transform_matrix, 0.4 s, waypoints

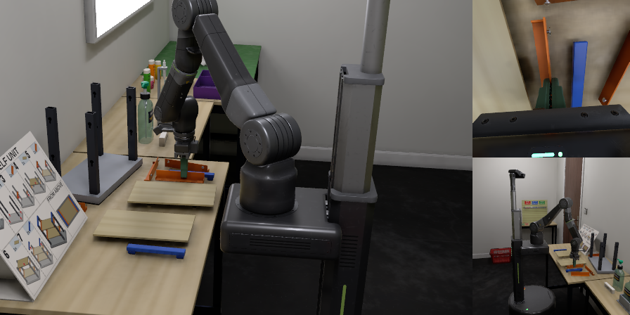R 345 -404 820, -1 0 -100, 0 -100 0, 1. Base. Camera 36 1530 1669, 7 -92 -37, -100 -8 3
matrix: 1.000 0.001 -0.006 0.345 0.001 -1.000 -0.004 -0.404 -0.006 0.004 -1.000 0.820; gripper: 0.001
base: 0.000 0.000 0.000

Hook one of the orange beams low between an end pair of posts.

matrix: 1.000 0.002 -0.006 0.344 0.002 -1.000 -0.004 -0.403 -0.006 0.004 -1.000 0.860; gripper: 0.000
base: 0.000 0.000 0.001
